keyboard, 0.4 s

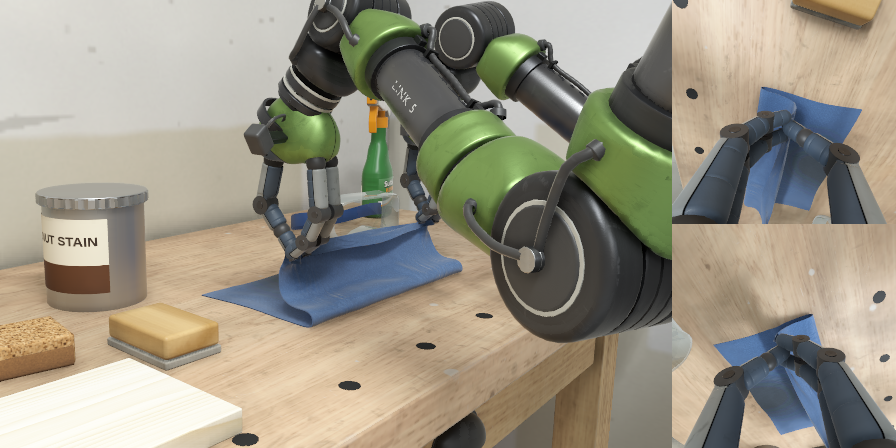R 124 170 952, 0 100 -1, 56 -1 -83, 0, tips 0 -2 143, 12 0 146, -12 0 145. L -37 169 745, 1 100 -1, -85 1 53, 0, tips 0 8 143, 12 -1 145, -12 -1 145. Camera 247, 0 19 98, 100 -2 0

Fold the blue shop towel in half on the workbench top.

R> a44 f36 w35 L> a45 f36 w35
